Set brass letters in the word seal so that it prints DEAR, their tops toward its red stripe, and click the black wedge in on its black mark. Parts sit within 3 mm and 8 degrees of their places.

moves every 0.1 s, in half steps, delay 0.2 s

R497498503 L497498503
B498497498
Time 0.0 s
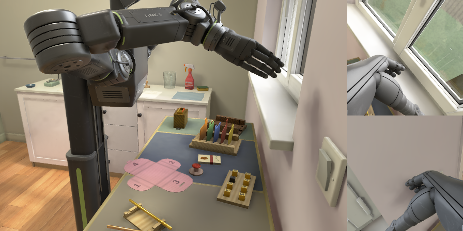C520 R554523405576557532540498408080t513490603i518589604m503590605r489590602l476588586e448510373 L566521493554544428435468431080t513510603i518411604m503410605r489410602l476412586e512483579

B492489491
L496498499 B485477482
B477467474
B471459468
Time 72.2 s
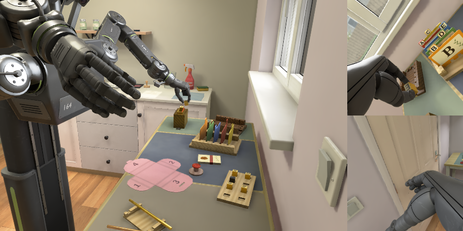C520 R485523340581557511516498401080t513490603i518589604m503590605r489590602l476588586e375510334 L516590557528596510406525523005t513474604i513448605m505463554r492465548l482466544e426506575

L479540563476502497500
L487532533479502498500
hold
L499508502
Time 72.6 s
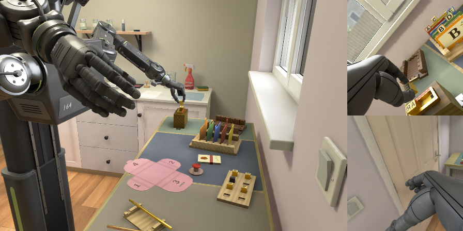C520 R485523340581557511516498401080t513490603i518589604m503590605r489590602l476588586e375510334 L512596571528596500406528521005t513474604i513448605m505463554r492465548l482466544e418517577

hold
hold
hold
hold
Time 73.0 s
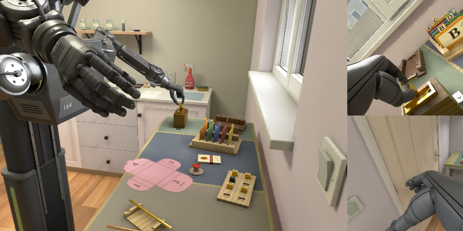C520 R485523340581557511515498401080t513490603i518589604m503590605r489590602l476588586e375510334 L511598572528596494406529520005t513474604i513448605m505463554r492465548l482466544e416522578

Lt502494499l500499500
L499498498
L499498496
L499498496499500498500
hold
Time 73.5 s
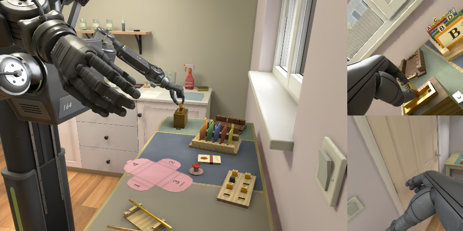C520 R485523340581557511515498401080t513490603i518589604m503590605r489590602l476588586e375510334 L511598572528596494406529520006t514474604i513448605m505463554r492465548l482465544e416522578

hold
hold
hold
L501500502501502504500
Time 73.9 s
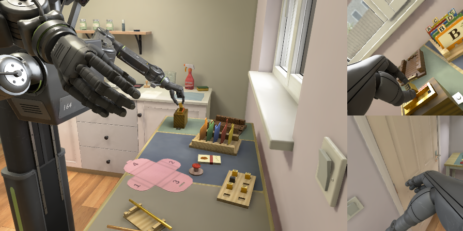C520 R485523340581557511515498401080t513490603i518589604m503590605r489590602l476588586e375510334 L511598572529595494407530520006t514474604i513448605m505463554r492465548l482465544e416522578

L503504503503506510500
L502510501502508512500t499493498
L502514499501506510500
L500514500
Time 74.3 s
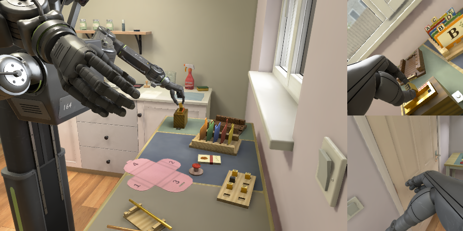C520 R485523340581557511515498401080t513490603i518589604m503590605r489590602l476588586e375510334 L512599572525597494406526522006t514474604i513448605m505463554r492465548l482465544e419520578

L498514501
L496514501
L496512501501500502500
L498510501502500508500
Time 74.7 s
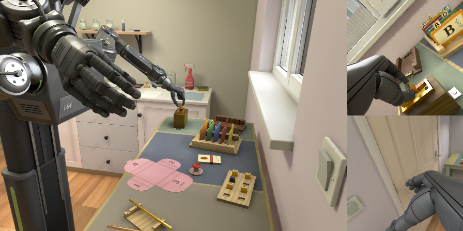C520 R485523340581557511515498401080t513490603i518589604m503590605r489590602l476588586e375510334 L512601572523597494406524523005t513474604i513448605m505463554r492465548l482465544e421520578

L501508502506500519500
L504508501508500527500
L509508501510500533500
L511510501509500529500
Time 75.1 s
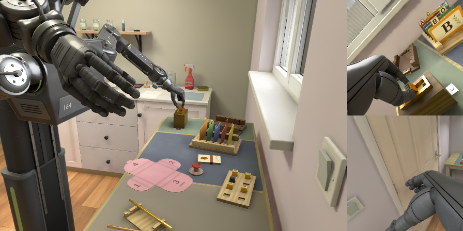C520 R485523340581557511515498401080t513490603i518589604m503590605r489590602l476588586e375510334 L511603573517598495405518524005t513474604i513448605m505463554r492465548l482465544e424518578

L509512503506500521500
L505510503502500514500
hold
hold
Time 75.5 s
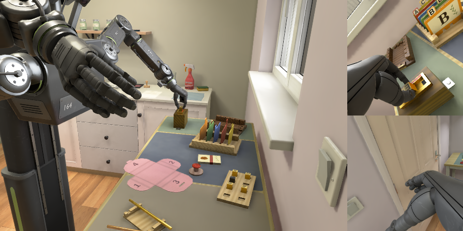C520 R486523340581557511515498401080t513490603i518589604m503590605r489590602l476588586e375510334 L513605573502600499403502524005t513474604i513448605m505463554r492465548l482465544e437509576

L498500501
hold
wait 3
L497498503
hold
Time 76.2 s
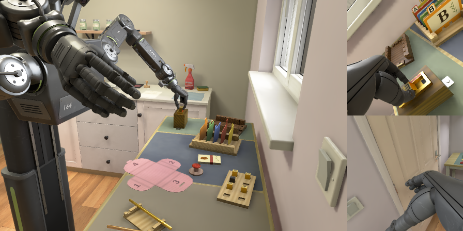C520 R485523340581557511515498401080t513490603i518589604m503590605r489590602l476588586e375510334 L513605573500600499403500524005t513474604i513448605m505463554r492465548l482465544e440508576

hold
hold
L498500501t501496499i501505499
Lt500499500i500502500
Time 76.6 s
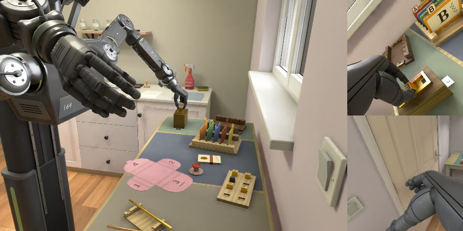C520 R485523340581557511515498401080t513490603i518589604m503590605r489590602l476588586e375510334 L513605574500600499403500524005t513474604i513448605m505463554r492465548l482465544e440508576

Lt500501500i500499500
Li500499500
Lt500502500i500498500
Lt500503500i500498500
Lt500505500i500495500m500500501r500500501l500500501
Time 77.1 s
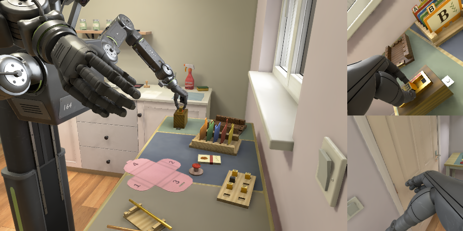C520 R485523340581557511515498401080t513490603i518589604m503590605r489590602l476588586e375510334 L513605574500600500403500524007t514475604i513446606m505463554r492465548l482465544e440508576

Lt499504500m500500502r500501504l500502502
Lm500501506l500501502
Lm500501506r500500503l501502503
Lm500500502r500500503
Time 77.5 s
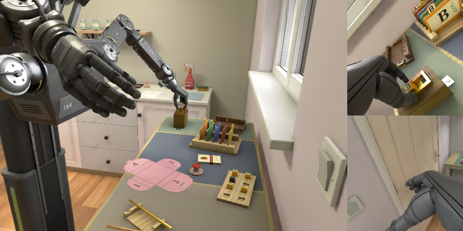C520 R485523340581557511515498401080t513490603i518589604m503590605r489590602l476588586e375510334 L513605574500600499403500524014t513479604i513442606m505463555r492465550l482466545e440508576

Lm500500502r500500502l501501502
Lm500500502r500500502e511490495
Lm500500502l500500501e520486492
Lm500499502l500500501
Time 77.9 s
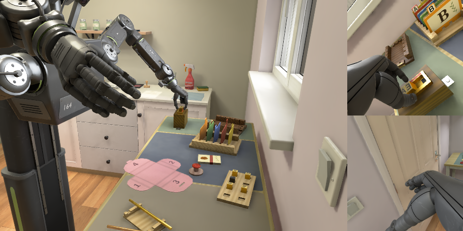C520 R485523340581557511515498401080t513490603i518589604m503590605r489590602l476588586e375510334 L513605574500600499403500524015t513480604i513441606m505464560r492466554l483468548e440508575

Lr500501501e522482489
L498494501l500500501
L498478501e516466483
L499458498501500498500e503462482
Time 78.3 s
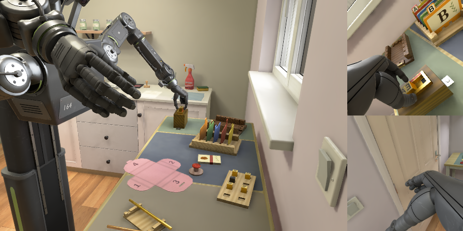C520 R485523340581557511515498401080t513490603i518589604m503590605r489590602l476588586e375510335 L513605574500600499403500524015t513480604i513441606m505463562r492466555l482468549e444505574

L500446492509500489500
L502442480516502478500
L511442453518504469500
L523444424516506464500
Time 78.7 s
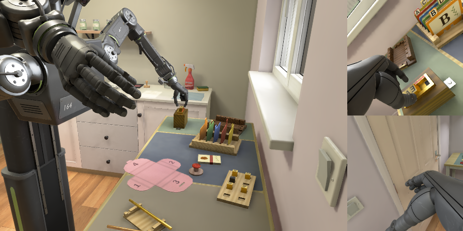C520 R486523340581557511515498401080t513490603i518589604m503590605r489590602l476588586e375510334 L513600574501600501403501524015t513480604i513441606m505463562r492467556l482468550e443500572

L534450400510508465500
L542460385505508467500
L548470375499510471500
L551476372496508472500
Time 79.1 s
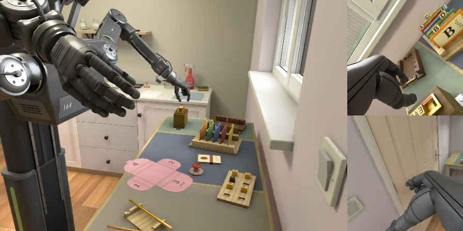C520 R485523340581557511515498401080t513490603i518589604m503590605r489590602l476588586e375510334 L517591564519598510405516527015t513480604i513441606m505463562r492467556l482468550e431503574

L548482370494506475500
L546484369493502477500
L541488366496494480500
L540492362500488485500
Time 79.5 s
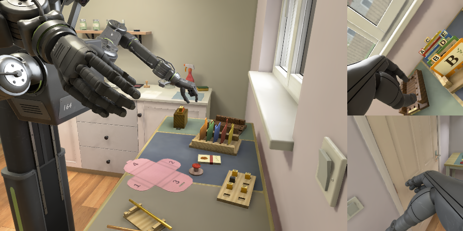C520 R485523340581557511515498401080t513490603i518589604m503590605r489590602l476588586e375510334 L526587541536593508410532531015t513480604i513441606m505463562r492467556l482468550e435519579

L535498360505480490500
L531502361509476495500
L524506373508476500500
L519508390507478504500
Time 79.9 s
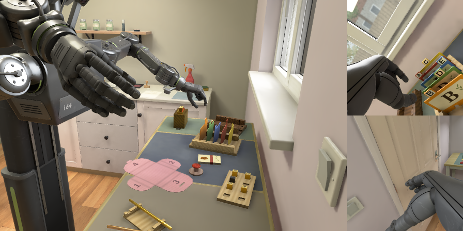C520 R485523340581557511515498401080t513490603i518589604m503590605r489590602l476588586e375510335 L534586519542590511411538525015t513480604i513441606m505463562r492467556l482468550e456532577

L514510402506482506500e627548424
L512512417504488505500e615498423
L513510431501492504500e599458428
Re502500499 L515506447501496504500e580434434
